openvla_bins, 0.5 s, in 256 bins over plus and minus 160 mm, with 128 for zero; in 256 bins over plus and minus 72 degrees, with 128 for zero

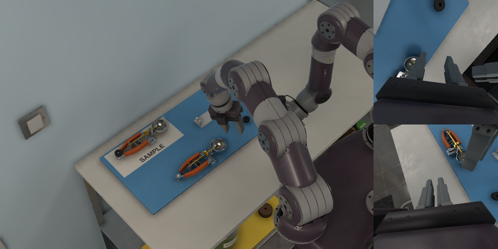R 253 49 1663, -67 68 30, -44 -69 58, 12. L 155 13 1721, 34 60 73, 88 8 -48, 42. Base. Camera 1446, -3 -63 -78

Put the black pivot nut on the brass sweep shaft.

128 128 128 128 128 128 34 162 79 176 130 112 152 115 128 128 128
